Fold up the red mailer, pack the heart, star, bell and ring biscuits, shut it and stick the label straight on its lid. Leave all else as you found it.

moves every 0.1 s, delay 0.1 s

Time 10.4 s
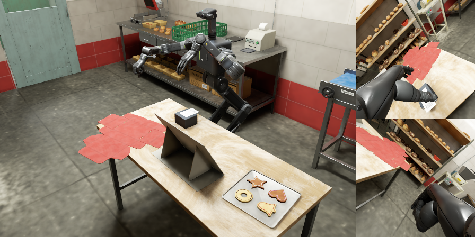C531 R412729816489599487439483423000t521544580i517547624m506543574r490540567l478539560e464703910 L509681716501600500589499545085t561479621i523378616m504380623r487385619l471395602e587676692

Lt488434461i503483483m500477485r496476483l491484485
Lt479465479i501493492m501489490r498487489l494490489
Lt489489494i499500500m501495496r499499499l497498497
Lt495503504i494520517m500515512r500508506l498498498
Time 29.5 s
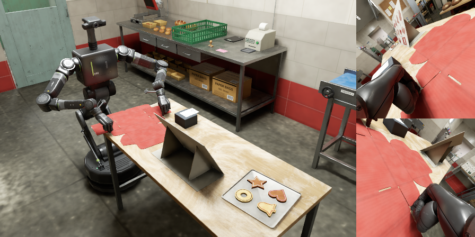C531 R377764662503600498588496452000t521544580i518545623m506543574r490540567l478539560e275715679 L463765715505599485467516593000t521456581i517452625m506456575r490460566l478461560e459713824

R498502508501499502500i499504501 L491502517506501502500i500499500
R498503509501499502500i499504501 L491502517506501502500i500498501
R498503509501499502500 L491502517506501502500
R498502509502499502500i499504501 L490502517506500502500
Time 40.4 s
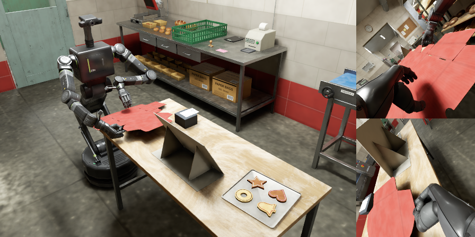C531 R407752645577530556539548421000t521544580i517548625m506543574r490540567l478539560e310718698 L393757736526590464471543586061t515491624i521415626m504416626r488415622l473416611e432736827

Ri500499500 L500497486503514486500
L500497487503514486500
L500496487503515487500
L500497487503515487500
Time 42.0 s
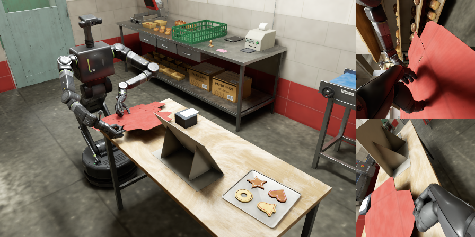C531 R407752645577530556539548421000t521544580i517548625m506543574r490540567l478539560e310718698 L395761711553565446566510575060t514491624i521415626m504416625r488415622l473416611e443714809

R493490505500495493500 L500514498501503497500
R488481510500491488500
R484473514499488487500 Lt503499500i502499500
R483471519499486488500i500497499 L501504502501500501500
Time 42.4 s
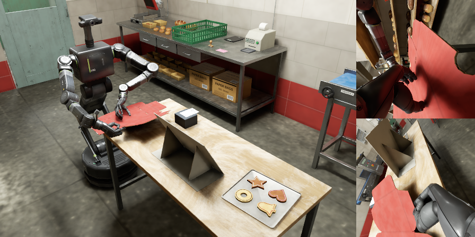C531 R403746649574520564553541426000t521544580i517552626m506543574r490540567l478539560e306720698 L395764710553563443569506572060t513492624i519417625m504416625r488415622l473416611e442713807

R480470524499483491500e482501496 Lt504498500i503498500
R479471530500481493500e482499495 Lt505498501
R479477535501481498500 Li503499500
R479486537502481502500 Lt505499501i504499500
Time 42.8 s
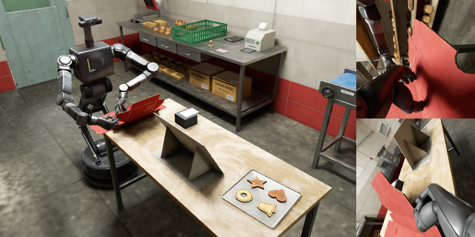C531 R395736658561514578571535439000t521544580i517552626m506543574r490540567l478539560e300720697 L395764710553563443570506572060t513491624i520416625m504416625r488415622l473416611e442713807

R483496538501482507500i500496498 Lt506499500
R490504537500483510500i501495498
R495510535498484511500i500498499
R500514532496485511500i500501500 L500505502t506498500i504498501
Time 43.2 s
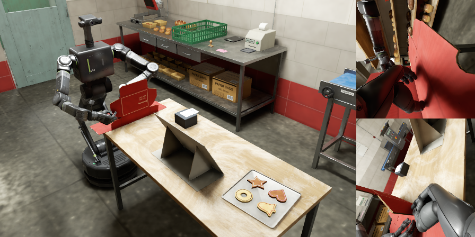C531 R388735673539518590579544457000t521544580i518546623m506543574r490540567l478539560e295721696 L395764710553563443569506572060t514491624i520416625m504416625r488415622l473416611e442713807

R504518528493486510500i500501500
R507519525489487509500i499502501
R509519521486488507500i500499500 Lt506498500
R510519519485489506500i499501501
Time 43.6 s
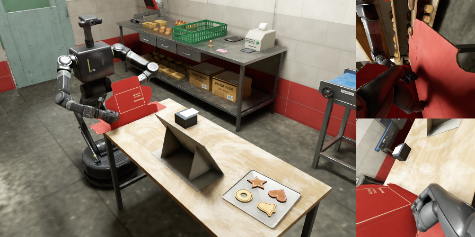C531 R389743684518533593580550467000t521544580i518546623m506543574r490540567l478539560e299719696 L395763710552563443570507571060t514491624i521416625m504416625r488415622l473416611e442713807

R510518517485490506500i500499499
R509515515486491506500i500498499 Lt506498501
R505510509490494504500i500498499
Lt507498501
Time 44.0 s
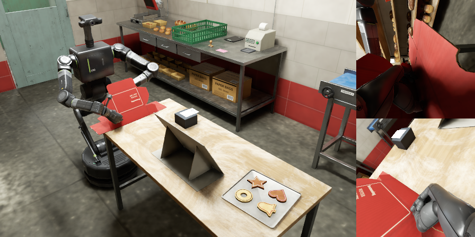C531 R392751690502551586581550468000t521544580i519538620m506543574r490540567l478539560e304718697 L395763710552563443570507571060t514491624i521416626m504416625r488415622l473416611e442713807

Li503498500
hold
Ri499506503
R500500497499503496500 Lt507499500
R501500491499506489500i499507503
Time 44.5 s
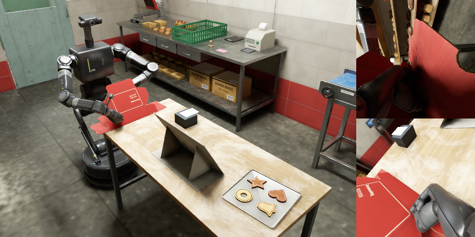C531 R392751691501553585581550468000t521544580i519537619m506543574r490540567l478539560e304718697 L396763710553563443569506572060t515490625i521416625m504416625r488415622l473416611e442713807

R501500486498509484500 Li502498500
R501501482498510482500i498508504 Ll500502500
R501499482498510482500e480514506 Ll499497499
R499501481499510483500i499501501e483513506 Lt507499499
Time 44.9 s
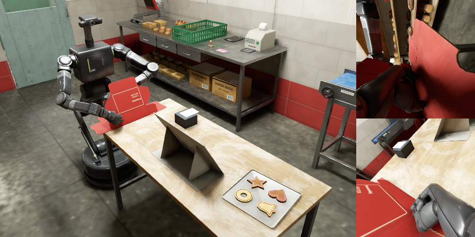C531 R393751686519553582585534459000t521544580i518544622m506543574r490540567l478539560e298723698 L395763710553563443569506572060t515491625i521416625m504416625r488415622l473417611e442713807

R494503477499508486500i500499499
R488508473i500497498
R483510471500502497500i500501500 Lt507499500
R482511472501501499500i500502501
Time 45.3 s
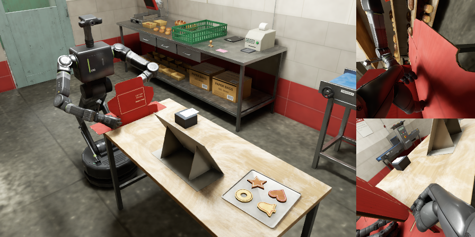C531 R391754675536550579585517450000t521545580i518543622m506543574r490540567l478539560e294726700 L396763710553563443570506571060t515491624i521416625m504416625r488415622l473417611e442713807

R481508482503505497500
R482502500505510493500t500499501i500501501 Lt507498501
R484498516508514493500
R490493524510516495500i499501500
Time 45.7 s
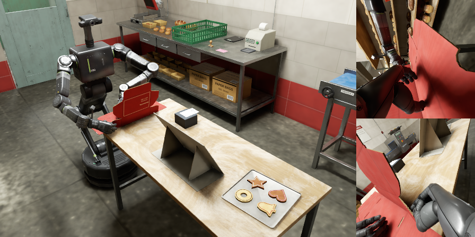C531 R385756671546543578581515443000t521544580i518546624m506543574r490540567l478539560e285731703 L395763710553563443570506571060t515491624i521416625m504416625r488415622l473417611e442713807

R498490524513516498500i499502501
R504489522514514500500i500501500 Li502497500
R511490519516513502500i500502501
R516492518517512504500t500500499e493498500 Lt508498500
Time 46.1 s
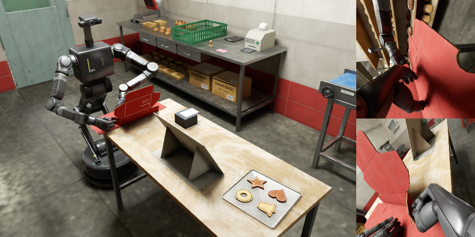C531 R384753678561531573569523432000t521544581i517549625m506543574r490540567l478539560e275735707 L395763710553563443569506572060t515491624i521416625m504416625r488415622l473416611e442713807

R522495516516509504500e503497496
R528497515515506505500i500497499e514498495
R525499512511503504500i500497499
R514499506 Li502497501
